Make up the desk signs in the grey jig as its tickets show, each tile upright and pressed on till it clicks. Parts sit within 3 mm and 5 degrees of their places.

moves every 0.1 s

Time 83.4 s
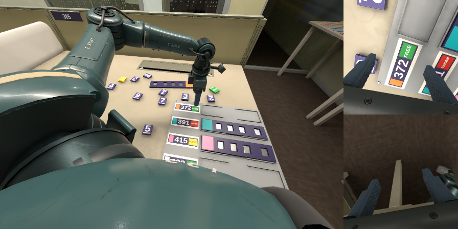C550 R641591278500600500482500402072e622534206 L527600360501600500490500401082e452527350 E542549

R500499500 L473500547e486503499
L473500546500498501500
L473500547500498501500
L473500547500498500500
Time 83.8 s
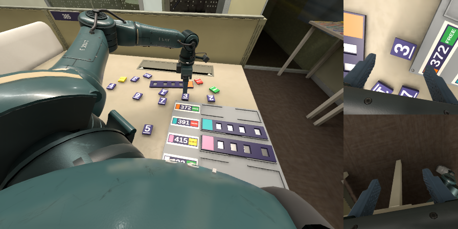C550 R641591278500600500482500402072e622534206 L513600384500600500494500400082e448529349 E542549

L472502547500498500500
L474504546501498500500
L477509542501498500500
L480513536
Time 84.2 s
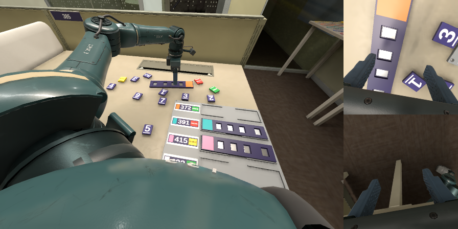C550 R641591278500600500482500402072e622534206 L501602403500600499497499400082e450533350 E542549

L486517524
L493517512501499500500
L499510505
hold
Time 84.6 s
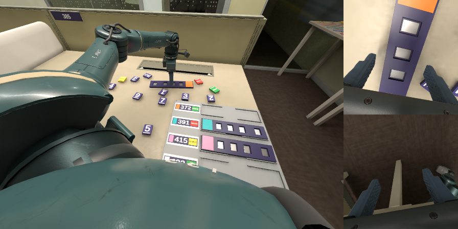C550 R641591278500600500482500402072e622534206 L497608410500600500498500400082e454537350 E542549

hold
hold
L499508499
L499516498500501500500
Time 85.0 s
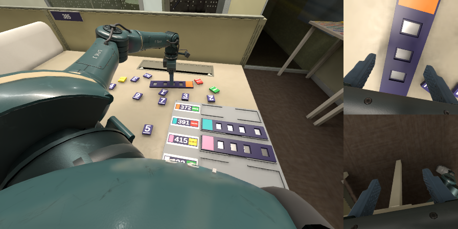C550 R641591278500600500482500402072e622534206 L497610410500600500498500400082e454537350 E542549

L499518498
L500514499
L500509499
L500506499
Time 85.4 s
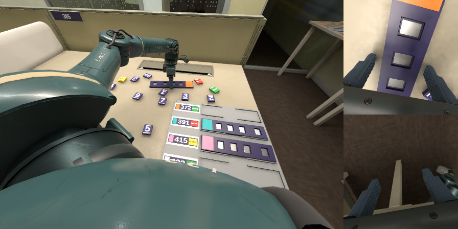C550 R641591278500600500482500402072e622534206 L497616409500600500497500400082e454540350 E542549

hold
hold
L500500500500500500460
L500500500500500500460
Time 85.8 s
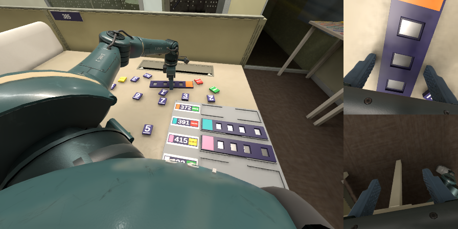C550 R641591278500600500482500402072e622534206 L497617409500600500497500400080e454540350 E542549

L500500500500500500460
L500500500500500500460
L500500500500500500460
L500500500500500500490
L500500500500500500490
L500500500500500500490
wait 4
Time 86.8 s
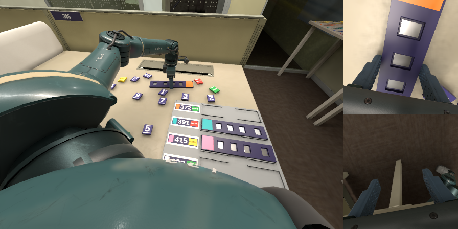C550 R641591278500600500482500402072e622534206 L497617409500600500497500400063e454540350 E542549

L500491500
L501481500500499500500
L504468497500495500500e496482499
L507461493500491500500
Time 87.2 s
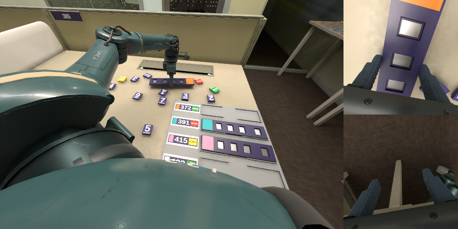C550 R641591278500600500482500402072e622534206 L498609408500600500500500400063e453536350 E542549

L511468488500486500500
L514481486500483500500
L516492485499482500500
L516497485499481500500
